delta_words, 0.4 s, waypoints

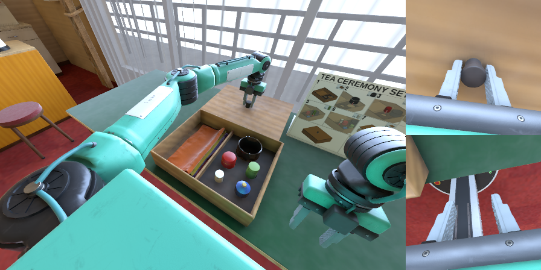R 229 374 72, -16 95 -25, 83 -1 -56, 49. L 240 444 661, 1 100 1, 83 0 -56, 31. Base. Camera 528, 0 72 70, 100 0 0

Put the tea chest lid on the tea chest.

R right 0 L up 59 near 1 tipaway 0 close 31 B500500500
